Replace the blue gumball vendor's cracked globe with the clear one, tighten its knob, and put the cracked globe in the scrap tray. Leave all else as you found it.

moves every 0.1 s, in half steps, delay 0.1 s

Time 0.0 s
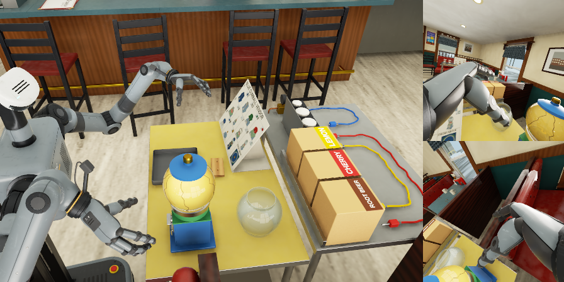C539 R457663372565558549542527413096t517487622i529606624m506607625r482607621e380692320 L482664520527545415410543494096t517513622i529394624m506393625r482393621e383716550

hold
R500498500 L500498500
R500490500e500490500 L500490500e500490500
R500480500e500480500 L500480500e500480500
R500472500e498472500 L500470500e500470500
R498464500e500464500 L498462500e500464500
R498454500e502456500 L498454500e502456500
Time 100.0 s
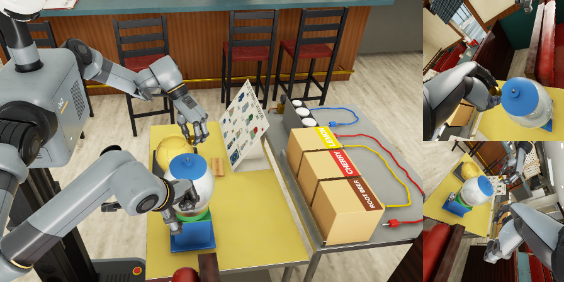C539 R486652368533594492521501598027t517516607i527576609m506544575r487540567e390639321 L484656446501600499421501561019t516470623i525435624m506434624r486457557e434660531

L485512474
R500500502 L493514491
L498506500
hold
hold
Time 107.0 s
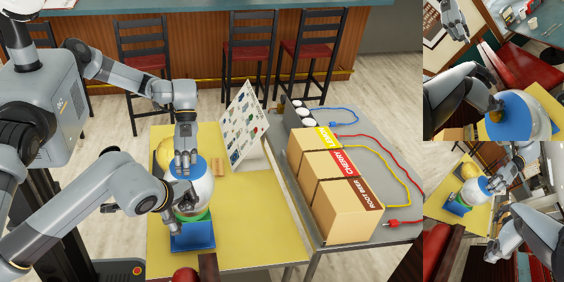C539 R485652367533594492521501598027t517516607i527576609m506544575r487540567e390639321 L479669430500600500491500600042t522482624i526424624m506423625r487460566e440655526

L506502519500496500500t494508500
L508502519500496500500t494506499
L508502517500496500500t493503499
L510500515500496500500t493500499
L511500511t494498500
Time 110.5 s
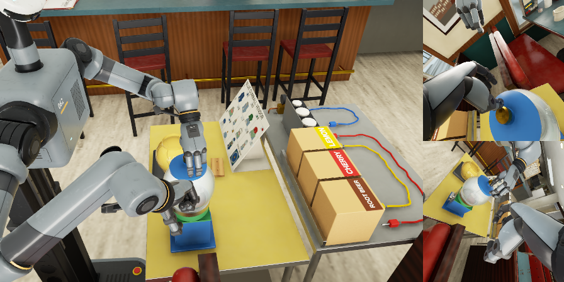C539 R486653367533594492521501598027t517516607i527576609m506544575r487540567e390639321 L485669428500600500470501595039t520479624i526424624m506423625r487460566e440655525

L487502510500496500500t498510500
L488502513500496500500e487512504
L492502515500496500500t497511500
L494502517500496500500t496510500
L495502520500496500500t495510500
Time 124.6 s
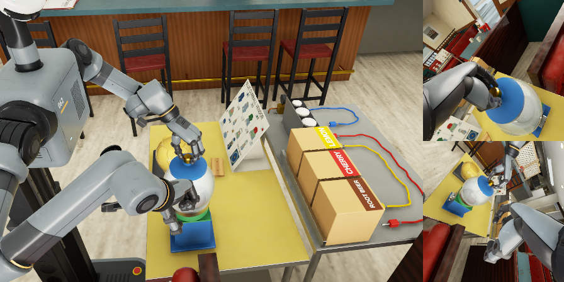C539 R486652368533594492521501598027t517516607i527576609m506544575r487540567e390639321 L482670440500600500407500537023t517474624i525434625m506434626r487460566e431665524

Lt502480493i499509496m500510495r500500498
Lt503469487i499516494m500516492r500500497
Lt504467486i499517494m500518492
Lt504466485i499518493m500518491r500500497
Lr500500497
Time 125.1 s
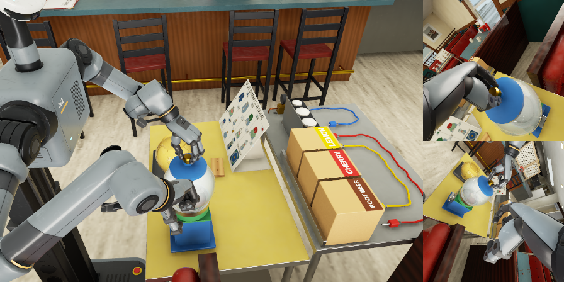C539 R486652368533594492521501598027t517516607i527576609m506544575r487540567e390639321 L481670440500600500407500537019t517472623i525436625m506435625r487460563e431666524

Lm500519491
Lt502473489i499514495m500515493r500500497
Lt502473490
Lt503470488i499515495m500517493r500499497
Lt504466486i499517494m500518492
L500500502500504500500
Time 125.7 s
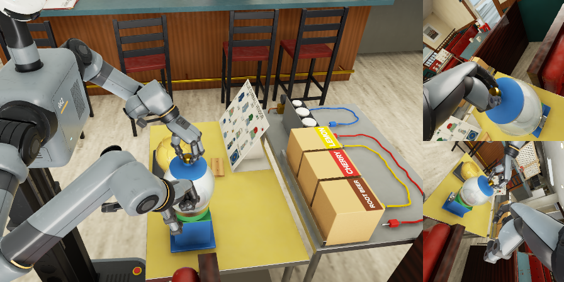C539 R486652368533594492521501598027t517516607i527576609m506544575r487540567e390639321 L481670440500600500407500537019t517472623i525436624m506436625r487459558e431666524

L498500502500518500500t503469487i499516494m500517492r500499499
L498502502500532500500t502476492i499512496m500513494
L500502502500540500500r500499499
L498502502500544500500t502473490i499514496m500515494r500499499
L498502502500544500500t502469488i499516495m500516493
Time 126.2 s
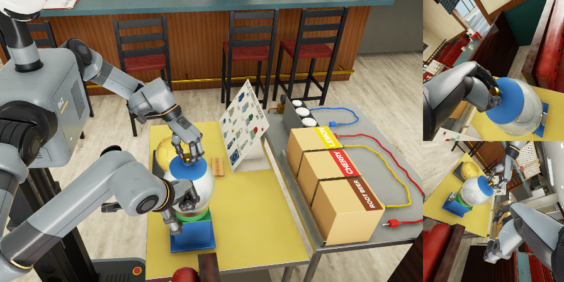C539 R486652368533594492521501598027t517516607i527576609m506544575r487540567e390639321 L481670440500600500414500551020t518472623i525436624m506436625r487458557e431664528

L498502502500542500500t502466486i499518494m500518492
L500502502500542500500
L500502502500542500500
L499502504500542500500
L500502502500542500500
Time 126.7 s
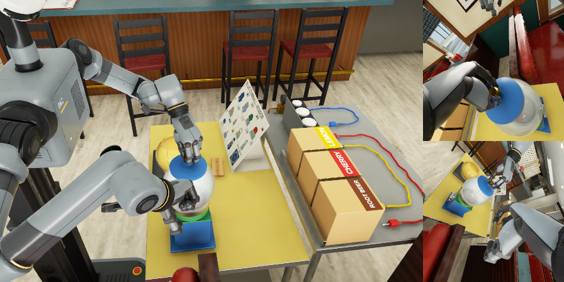C539 R486652368533594492521501598027t517516607i527576609m506544575r487540567e390639321 L481670440501600499444501583019t517472623i525436625m506435625r486457556e431661533

L502502502502542500500
L501502504502544500500
L499502504500544500500
L502502502500542502500
L502502502502542502500
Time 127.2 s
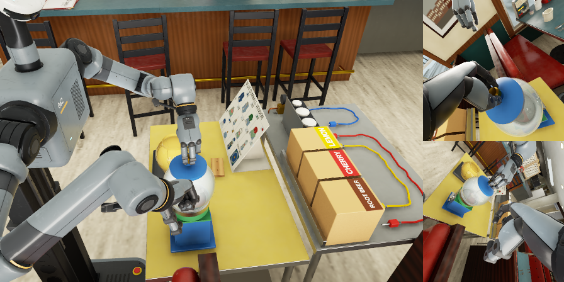C539 R486652368533594492521501598027t517516607i527576609m506544575r487540567e390639321 L481670440501600499480501598019t518472623i525436625m506436625r486457556e434657534

L502502502502542500500
L500502502500532500500
L500502502500520500500
L500502502500516500500
L500502502502516500500
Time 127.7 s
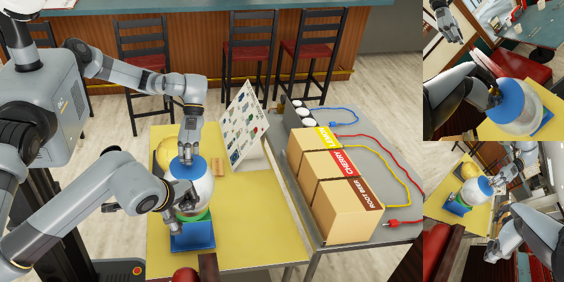C539 R486652367533594492521501598027t517516607i527576609m506544575r487540567e390639321 L481670441500600499510501599019t519472623i525436625m506436625r486457556e438653532

L502502502502516500500
L502502502500514500500
L500502502500514500500t500467486i499518493
L500502502500516500500
L502502502502516500500
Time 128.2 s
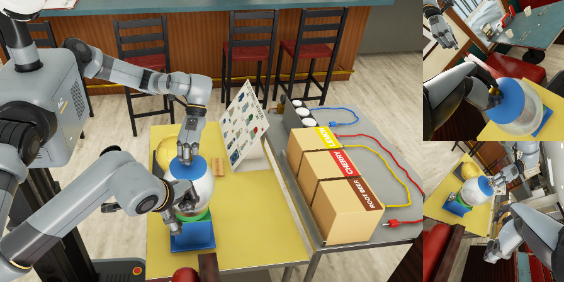C539 R486652367533594492521501598027t517516607i527576609m506544575r487540567e390639321 L481670441500600499523501597019t519472623i525436625m506436625r486457556e440652531

L502502502502516500500
L500502502500516500500
L500502502500514500500t498467486
L502502502500514500500
L502502502500516500500
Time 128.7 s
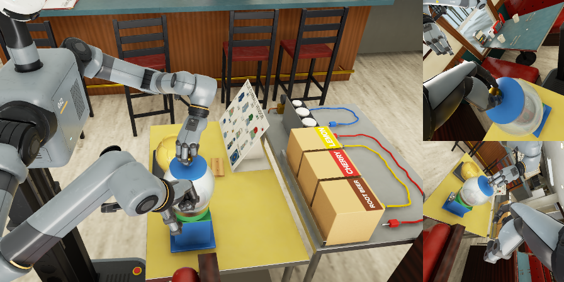C539 R486652367533594492521501598027t517516607i527576609m506544575r487540567e390639321 L481670441500600499534501594019t519472623i525436625m506436625r486457556e442651529

L500502502500516500500
L502502502502516500500
L502502502502516500500
L502502502500518500500
L502502502500528498500
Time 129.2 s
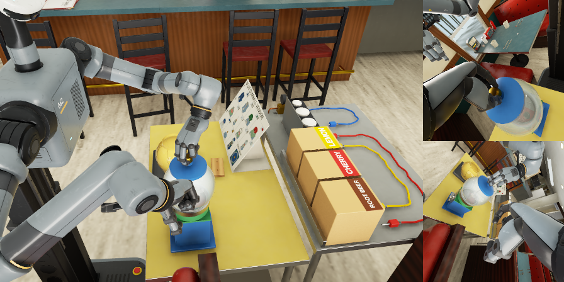C539 R486652367533594492521501598027t517516607i527576609m506544575r487540567e390639321 L482670441500600500547500588019t519472623i525435625m506436625r486457556e444649526

L502502502500536498500
L502502502502530500500
L502502502502522500500t497467486
L502502502500518500500
L500500502500494500500
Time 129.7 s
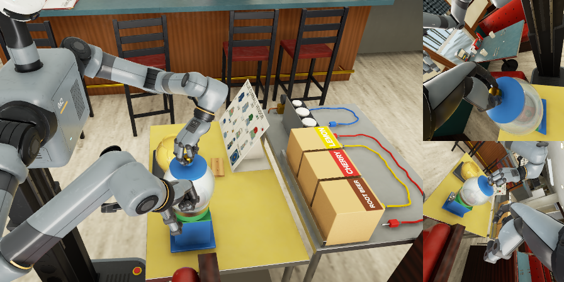C539 R486653367533594492521501598027t517516607i527576609m506544575r487540567e390639321 L482670441500600500566500575019t518472623i525435625m506436625r486457556e447647522

hold
hold
hold
hold
L499500504502514498500
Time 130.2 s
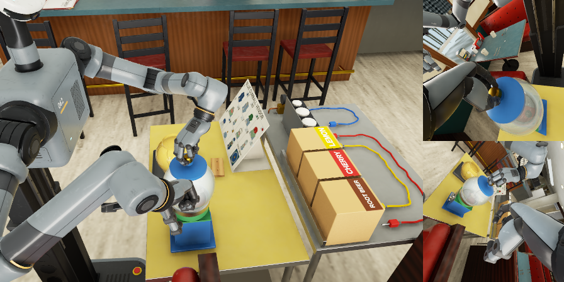C539 R486652367533594492521501598027t517516607i527576609m506544575r487540567e390639321 L482670441500600499564501577019t515471623i525435625m506437624r486457556e447647523

L501500506502524498500t503468486
L501502506502530500500e518474488
L501502506502530500500e521462495
L499500508502524498500
L499500508502516498500e510480497
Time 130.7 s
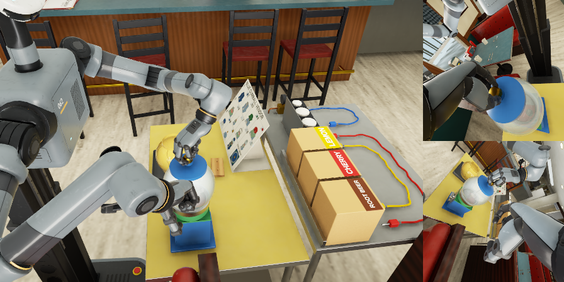C539 R486653367533594492521501598027t517516607i527576609m506544575r487540567e390639321 L482670440500600499577501564019t517471623i525434625m506437624r486457556e450642521

L499500504500496500500e500500502
Le496508501
L499500504500498500500
hold
hold
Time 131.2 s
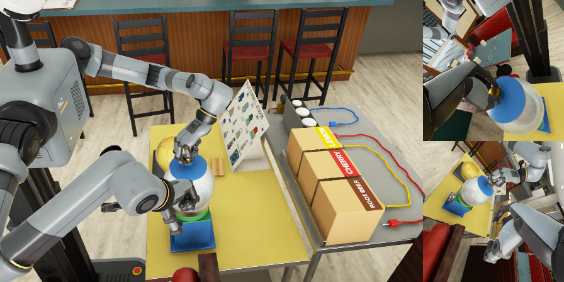C539 R486652368533594492521501598027t517516607i527576609m506544575r487540567e390639321 L482670440500600499577501563019t517471623i525434625m506437624r486457556e450642521

L499498504502500498500t499477492i499515495m500511495
L499496506504496499500t500493498i500504499m500503499
L499496506504494499500t500501500i500499500m500499500
L499496506502492498500t500501500i500499500m500499500
L499498506500476498500t500502500i500499500m500499500
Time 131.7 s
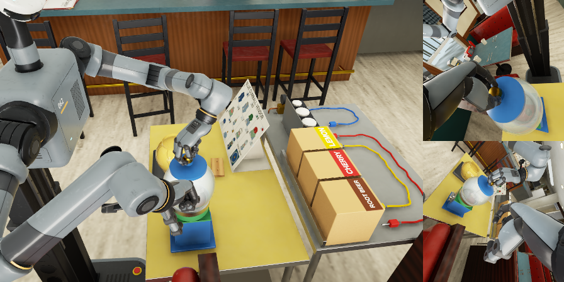C539 R486653367533594492521501598027t517516607i527576609m506544575r487540567e390639321 L482670441500600500576500565022t517472623i525432625m506435625r486457556e450642521

L499498504500454498500t500502500i500499500m500499500
L498498504500428498500t500506500i501495500m500494499r500501502
L498500504498408500500t500510501i501490500m500488499r500502506
L498500502496398499500i501493500m500488499r500502508
L498500500498396498500t500505500m500494500r500502506
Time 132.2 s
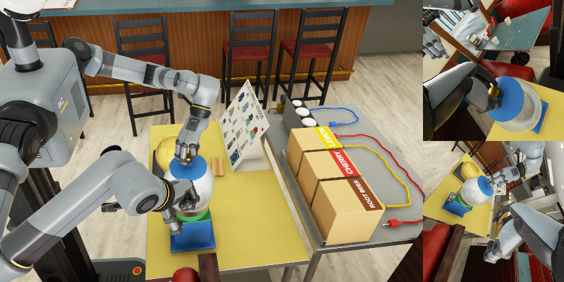C539 R486652368533594492520501598027t517516607i527576609m506544575r487540567e390639321 L482670441501600502543498590031t517477623i526428625m506429625r487458557e444646531

L497500496498396498500m500501500r500500504
R498500498 L497500494496398499500r500500503e466534512
L497498496496416499500
L498498498498440498500
L500498500500468498500
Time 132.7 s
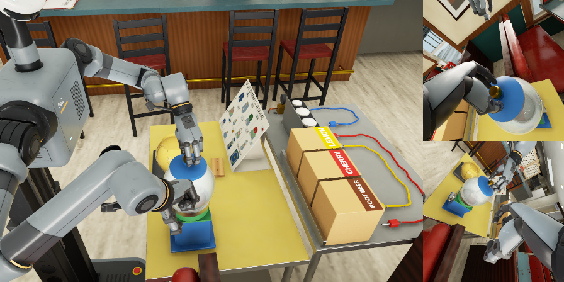C539 R486652368533594492520501598027t517516607i527576609m506544575r487540567e390639321 L482670441500600500447499585044t517483623i526423625m506423624r487460566e434653538

R502500502 L500500500500488500500
L500500500500498500500
hold
Lt500498500i500504499m500502500
L498500498t500492500i499509499m500508500
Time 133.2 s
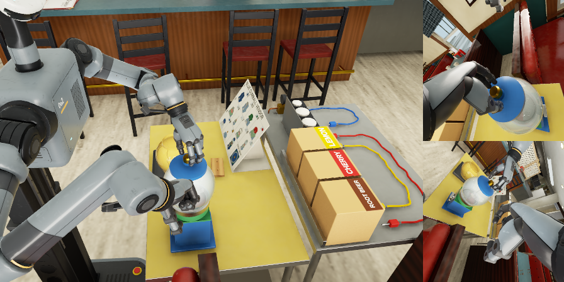C539 R486652368533594492521501598027t517516607i527576609m506544575r487540567e390639321 L482670441500600501435500576044t517483623i526423625m506423624r487460566e434655537

L498502498t500488500i499512500m500512500
L498502498t500489500i499511500m500512500
Lt500490500i500504500m500507500
Lt500497499i500503499m500502499
Lt502483494i499509497m500508496r500500498
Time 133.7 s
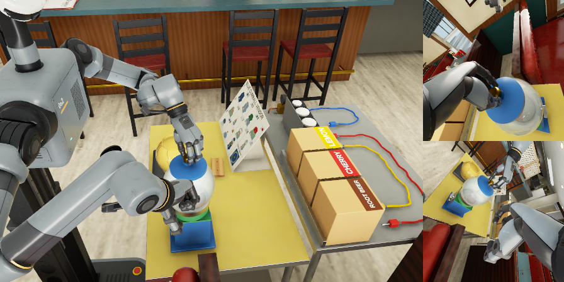C539 R486652368533594492521501598027t517516607i527576609m506544575r487540567e390639321 L482670440501600501435500576023t517473624i525433625m506434625r487460566e434655537

Lt504471488i499516495m500514493r500500497
Li499517494r500500497
Lt504471488i499517494m500515493r500500497
Lt504471488i499518494r500500497
Lt504470487r500500497
Lr500500497
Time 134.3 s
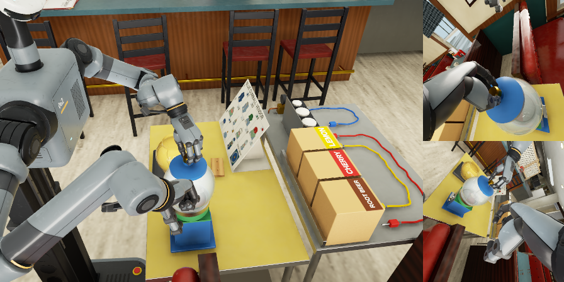C539 R486652368533594492521501598027t517516607i527576609m506544575r487540567e390639321 L482670441501600500435500576020t517470623i525434624m506435624r487460562e434655537

hold
Lm500516493r500499497
hold
hold
L500500502500518500500r500499499
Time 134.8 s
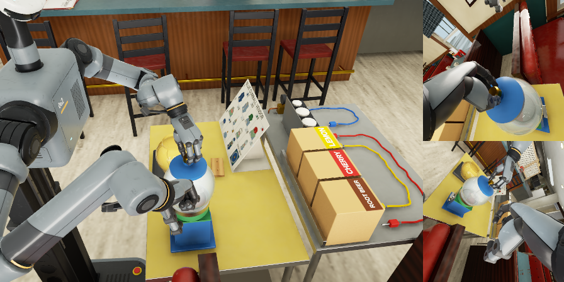C539 R486652368533594492521501598027t517516607i527576609m506544575r487540567e390639321 L481670441501600500435500576019t517470623i525434624m506435624r487459557e434655537

L500502502500534500500
L498502502502542500500
L498502500502542502500
L496502499502544502500
L494500499500542502500t497471488i498519494m500513494r500499500
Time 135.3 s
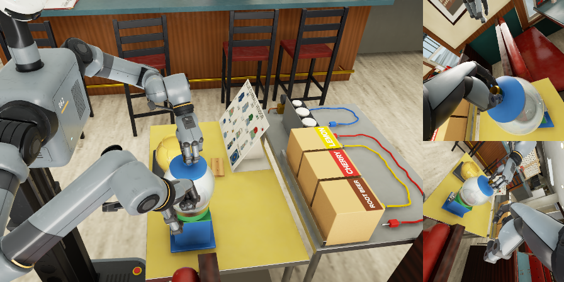C539 R486653368533594492520501598027t517516607i527576609m506544575r487540567e390639321 L482670441501600500462500592018t523470622i525433624m506437624r487458557e435652539

L494500499500532502500
L492500499502522502500t494471487i498520493
L492500501502518500500
L496498501500496500500t493471488
hold
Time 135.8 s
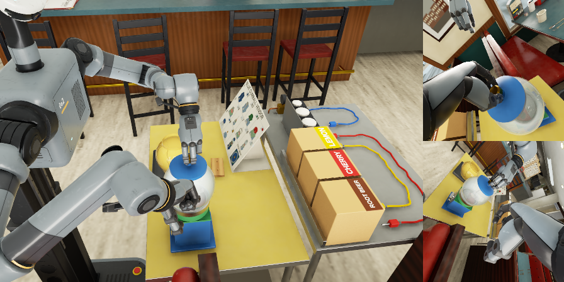C539 R486653368533594492521501598027t517516607i527576609m506544575r487540567e390639321 L482670441502600500482500598018t524469622i525433625m506437624r486457557e437649539

L498498502
Lt494471487
hold
Lt497481493i499513496m500509496
L498498500500498502500t499495499i500503499m500502499
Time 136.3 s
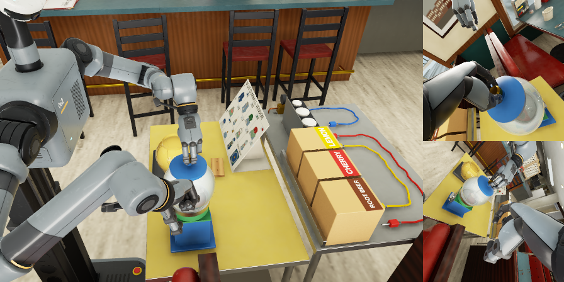C539 R486652368533594492521501598027t517516607i527576609m506544575r487540567e390639321 L482670441502600500477500597018t522470622i525433624m506436624r486457557e436650539

L498498500500496502500t500501500i500499500m500499500
L498498500500496500500t500501500i500499500m500499500
L498490500t500501500i500499500m500498500
L498468500500504500500t500502500i500498500m500498500
L499446508500510500500t498507500i501494500m500493500r500501502
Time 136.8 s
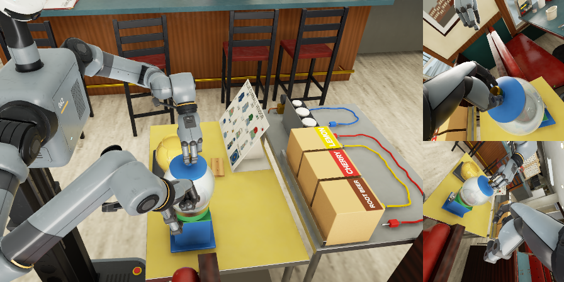C539 R486652368533594492521501598027t517516607i527576609m506544575r487540567e390639321 L482669441501600500474501597025t522473623i526430625m506433624r486457557e436650539

L498436532501508496500t496513500i501488500m500487500r500502506
L496440560501502492500t496517500i501485500m500483500r500503507
L493462588502500488500t497518501i502484500m500483500r500501506
L493484604502500486500t498518500i501484500m500483500r500500504
L492494610502500486500t499518500i502484500m500483500r500500503
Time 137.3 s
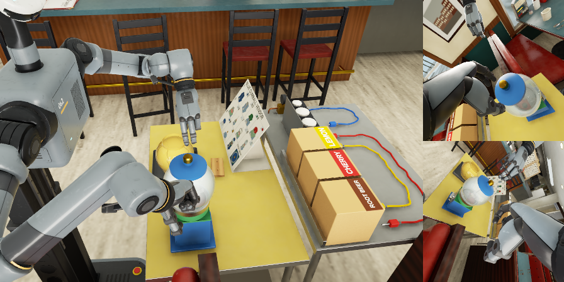C539 R486653367533594492521501598027t517516607i527576609m506544575r487540567e390639321 L482655455509600500478502598065t518493624i527410625m506413625r487460564e433644547

L494496610502500484500t499517498i501487499m500483500
L494496608502498484500i501493498
L494494606502496482500e403492548
L492494608502496482500e400496538
L492496608502494482500i500499500
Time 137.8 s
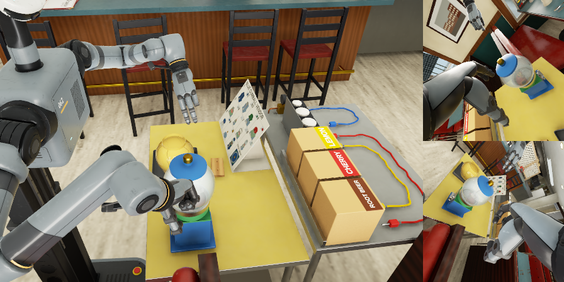C539 R486652368533594492520501598027t517516607i527576609m506544575r487540567e390639321 L481653484525597501477505597096t517512622i529395623m506393625r487460567e410642564

L490498610503492480500
L489496603503492480500
L491498586502494484500
L494498562504496488500
L498500532503496494500
